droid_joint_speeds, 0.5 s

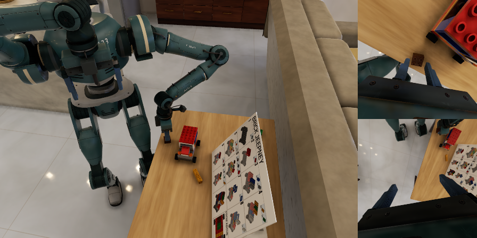R joints 136 6 -105 72 -44 97 -117, 416 15 505, 0 0 -100, 0 100 0, 110. L joints 45 68 -91 137 46 -75 -25, 235 236 45, 0 0 -100, 98 -18 0, 40. Torso joints 386. Base. Camera 1013 58 929, -68 21 -70, 32 95 -3

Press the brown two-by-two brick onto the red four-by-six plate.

[0.00, 0.00, 0.00, 0.00, 0.00, 0.00, 0.00, 0.00, -0.04, -0.03, -0.02, -0.06, -0.05, 0.04, 0.00, 0.74, 0.000, 0.000, 0.000, 0.000]
